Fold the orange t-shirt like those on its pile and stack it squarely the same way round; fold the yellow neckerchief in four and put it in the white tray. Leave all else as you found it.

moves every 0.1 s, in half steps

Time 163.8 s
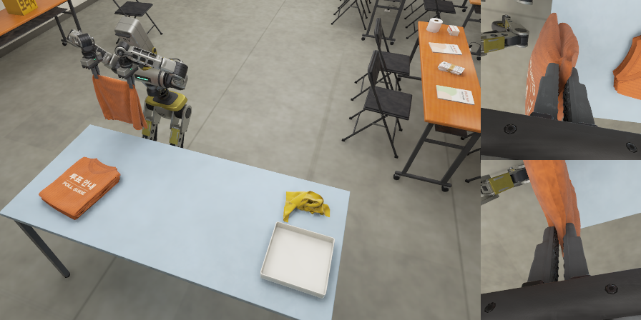C547 R303755648500600500461500408007e263725703 L356755625500600500461500408007e422731628

B552500500
B542500500
B530500500
B517500499
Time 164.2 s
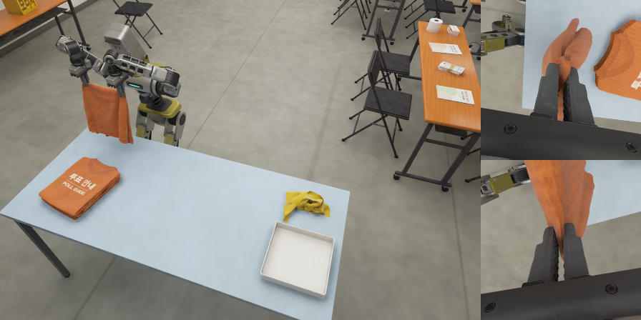C547 R295755630500600500461500408007e256725686 L349755607500600500461500408007e414731611

hold
hold
B500500500
B503500500
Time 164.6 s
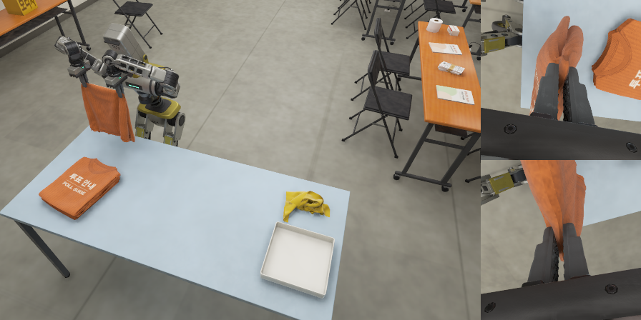C547 R295755630500600500461500408007e256725685 L348755606500600500461500408007e414731610

B505500500
B505500500
B506500500
B507500500
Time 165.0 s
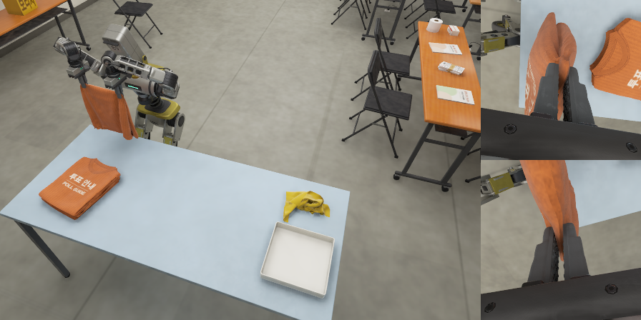C547 R294755628500600500461500408007e255725683 L348755604500600500461500408007e413731608

B507500500
B508500500
B508500500
B509500500
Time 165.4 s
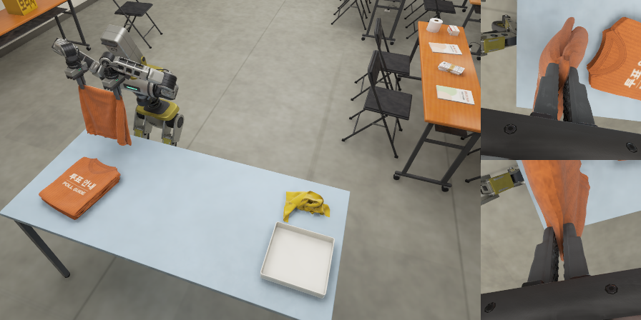C547 R293755624500600500461500408007e253725680 L346755601500600500461500408007e411731605

B509500500
B510500500
B510500500
B511500500
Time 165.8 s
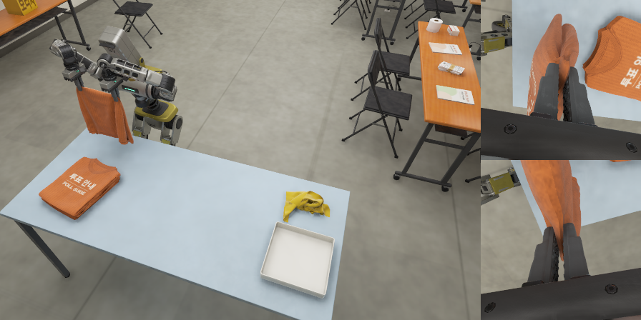C547 R291755621500600500461500408007e252725676 L345755597500600500461500408007e410731601

B511500500
B511500500
B511500500
B511500500
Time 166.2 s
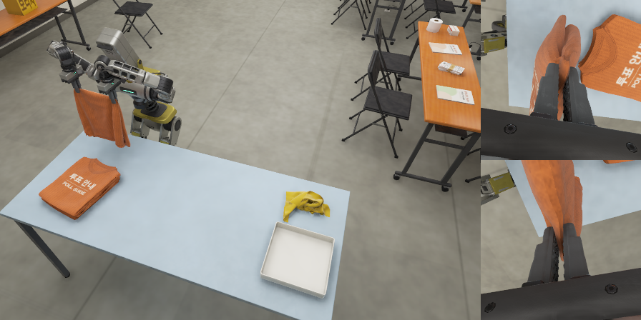C547 R289755616500600500461500408007e250725672 L343755593500600500461500408007e408731596

B511500499
B510500499
B510500500
B510500500
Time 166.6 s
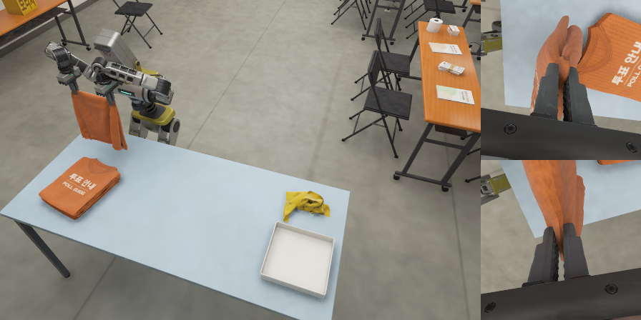C547 R287755612500600500461500408007e248725668 L341755589500600500461500408007e406731592

B510500500
B509500500
B508500500
B507500500
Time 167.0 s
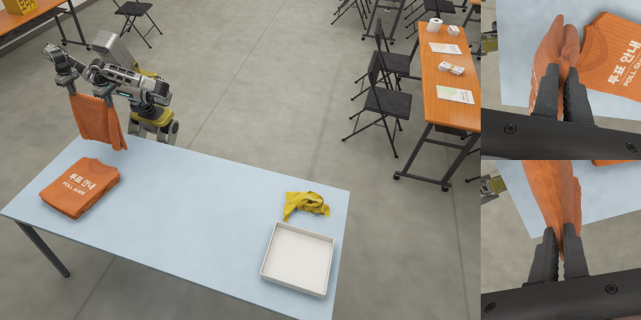C547 R286755609500600500461500408007e247725664 L339755585500600500461500408007e405731589

B507500500
B506500500
B506500500
B505500500
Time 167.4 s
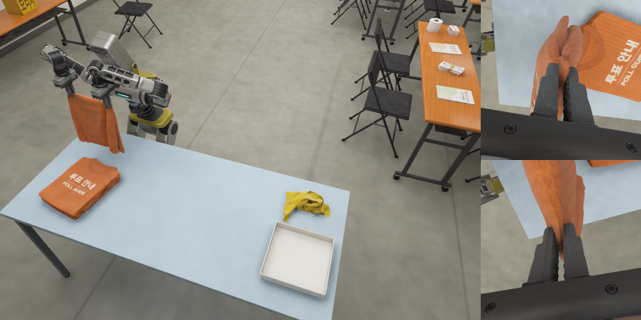C547 R285755606500600500461500408007e246725662 L338755583500600500461500408007e403731586

B504500500
hold
B501500500
hold
